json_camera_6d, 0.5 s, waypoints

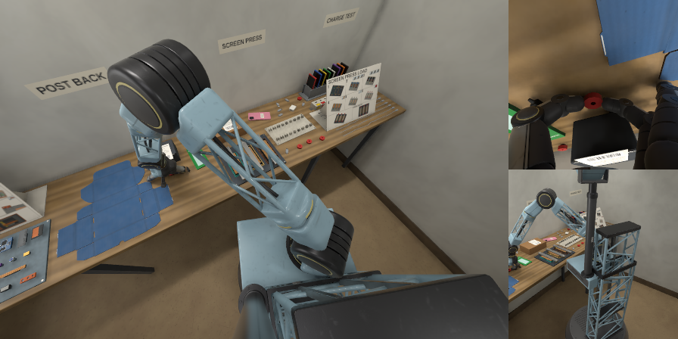R -452 18 927, -17 24 96, -98 6 -19, 27, tips 0 -26 157, 30 112 167, 0 24 159, -30 112 167. Base. Camera 805, 0 -53 -85
{"arm": {"position": [-0.452, 0.018, 0.927], "rotation": [0.106, 0.968, -0.227, -0.980, 0.063, -0.188], "gripper": 0.027, "thumb": [0.000, -0.026, 0.157], "index": [0.030, 0.112, 0.167], "middle": [0.000, 0.024, 0.159], "ring": [-0.030, 0.112, 0.167]}, "base": [0.000, 0.000, 0.000]}

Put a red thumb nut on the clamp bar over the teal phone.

{"arm": {"position": [-0.452, 0.009, 0.913], "rotation": [0.114, 0.967, -0.227, -0.978, 0.069, -0.195], "gripper": 0.011, "thumb": [0.000, -0.023, 0.157], "index": [0.030, 0.102, 0.173], "middle": [0.000, 0.020, 0.158], "ring": [-0.030, 0.103, 0.173]}, "base": [0.000, 0.000, 0.000]}
